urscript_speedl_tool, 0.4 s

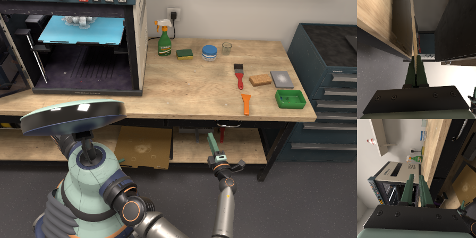R 174 885 700, -21 0 98, 0 100 0, 14. L -281 1438 933, 85 4 53, 0 -100 8, 1. Camera 1488, 3 74 67, 100 -5 0

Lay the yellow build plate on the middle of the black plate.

speedl(in_tool([0.000, 0.000, 0.000, 0.00, 0.00, 0.00]), a=5) # right
rq_move(209) # right
speedl(in_tool([0.010, -0.033, 0.002, 0.08, 0.02, -0.02]), a=5) # left
rq_move(255) # left
